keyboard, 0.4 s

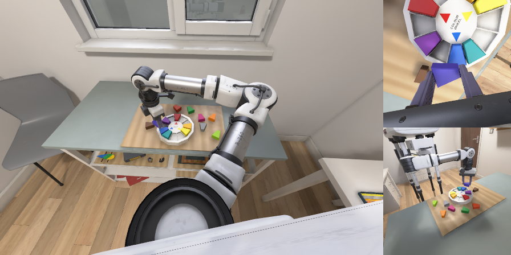R -162 461 397, -1 100 0, 60 1 -80, 42. Camera 555, 0 79 62, 100 0 0

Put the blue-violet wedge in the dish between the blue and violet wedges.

> d14 f2 w14 q36 x6
